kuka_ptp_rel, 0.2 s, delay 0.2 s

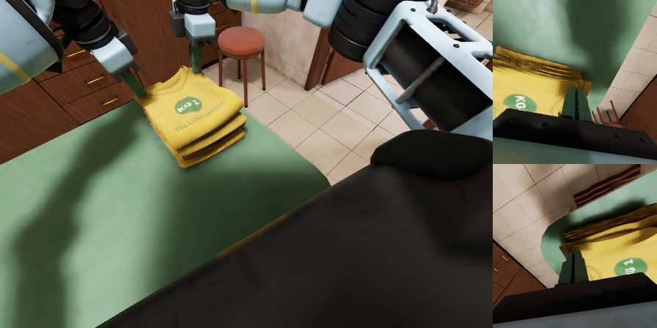R joints 126 23 -84 60 94 -90 -52, 665 -161 101, 5 15 -99, -100 0 -5, 3. L joints 125 1 -81 50 88 -89 -28, 647 -16 100, 8 -14 -99, 98 21 5, 3. Torso joints 330. Base. Head -30 58. Camera 198 -34 396, 46 -27 -85, -50 -87 0

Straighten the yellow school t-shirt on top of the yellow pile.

R: PTP_REL {A1 0.06, A2 -0.24, A3 0.09, A4 -0.44, A5 -0.12, A6 0.11, A7 -0.21}
R: GRIP(3.7)
L: PTP_REL {A1 0.07, A2 -0.32, A3 0.06, A4 -0.85, A5 -0.03, A6 -0.03, A7 -0.53}
L: GRIP(3.2)
